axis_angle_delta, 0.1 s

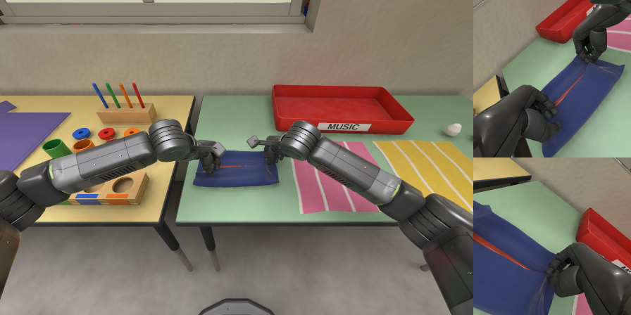R 568 -107 25, 1 8 -100, 100 4 1, 0, tips 14 45 121, 21 54 124, 4 56 124, -12 53 122, -27 55 110. L 519 72 43, -8 -12 -99, -95 30 4, 12, tips 15 -33 125, 21 -61 126, 4 -61 126, -12 -61 122, -28 -63 109. Base. Head 0 40. Camera 142 0 512, 68 0 -74, 0 -100 0

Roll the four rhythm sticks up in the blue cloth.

right position: 0.0 0.0 0.0; thumb: 0.2 0.2 -0.1; index: 0.0 -0.2 -0.1; middle: 0.0 0.1 0.0; ring: 0.0 0.0 0.0; little: 0.0 0.0 0.0
left position: 0.0 0.0 -0.5; rotation: 0.14 0.99 0.03 0.1; gripper: 1.3; thumb: 0.0 0.0 0.0; index: 0.0 0.0 0.0; middle: 0.0 0.0 0.0; ring: 0.0 -0.1 0.0; little: 0.0 0.0 0.0
